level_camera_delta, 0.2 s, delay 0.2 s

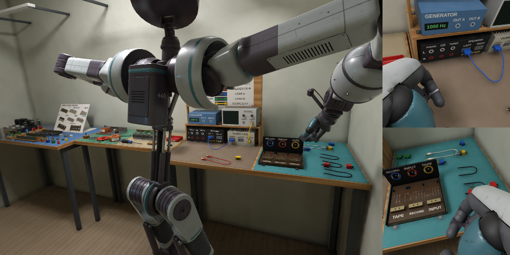R 476 337 967, -55 81 23, 71 31 63, 10, tips 24 37 133, 26 80 135, 9 54 93. L -173 340 1471, 35 80 -49, -45 -32 -83, 22, tips 24 -29 133, 25 -88 135, 9 -54 93. Base. Camera 1383, -1 24 97, 100 6 0

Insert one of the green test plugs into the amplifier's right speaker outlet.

R500501500500500500501t500500500i500500500m500500500 L500500500500500500501t500500500m500500500 B530485373
